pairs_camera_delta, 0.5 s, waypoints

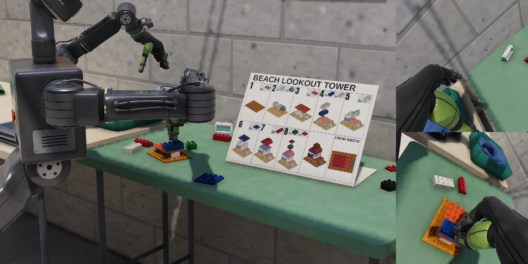R -77 14 1884, 0 97 26, -48 -23 85, 0, tips 14 41 125, 23 48 125, 6 50 125, -10 41 65, -21 39 58. L -160 -233 2145, 1 97 25, -72 18 -67, 96, tips 15 12 123, 21 -106 124, 4 -106 125, -13 -107 122, -28 -104 102. Base. Camera 564, -1 -97 -25

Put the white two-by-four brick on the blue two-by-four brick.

R: position x=-29 y=-18 z=+14 rotation rx=-0.1 ry=+6.7 rz=+1.8 grip=+43 thumb thumb_x=+0 thumb_y=-31 thumb_z=+1 index index_x=+3 index_y=+34 index_z=+3 middle middle_x=+0 middle_y=+29 middle_z=+2 ring ring_x=+0 ring_y=+0 ring_z=+0 little little_x=+0 little_y=+0 little_z=+0 | L: position x=+0 y=+0 z=+0 | base forward=+0 left=+0 turn_left=+0.0
